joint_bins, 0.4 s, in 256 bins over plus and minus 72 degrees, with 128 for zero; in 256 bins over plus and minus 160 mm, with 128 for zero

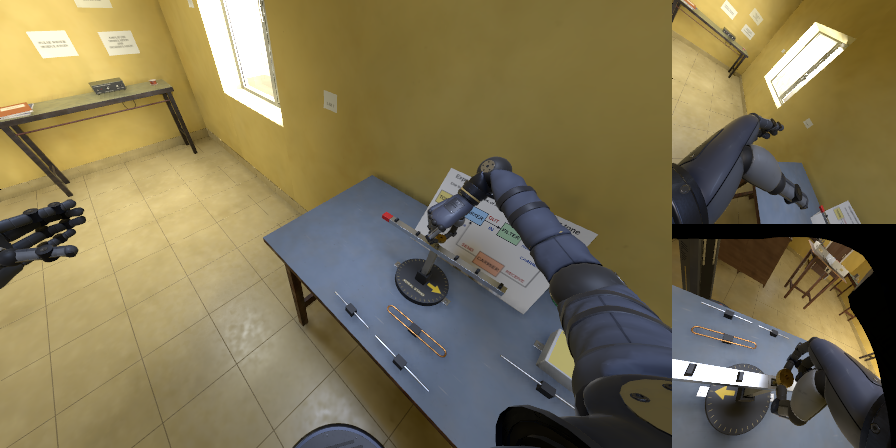R joints 44 47 -26 63 89 -104 -97, 519 -398 219, 0 0 -100, -17 99 0, 12, tips 17 27 107, 18 64 108, 6 45 62, -10 43 56, -22 42 51. L joints 1 30 40 130 81 -69 65, 457 317 491, 42 -90 -11, -90 -43 4, 96, tips 15 12 123, 21 -106 124, 4 -106 125, -13 -107 122, -28 -104 102. Torso joints 881. Base. Head -12 45. Camera 130 -17 754, 69 -15 -71, -21 -98 0

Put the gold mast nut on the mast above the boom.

127 126 127 125 126 130 125 0 128 128 128 128 128 128 128 128 128 128 128 128 128 128 128 128 128 128 128 128 128 128 255 128 128 128 128 128 128 128 128 128 128 128 128 128 128 128 128 128 128 128 128 128
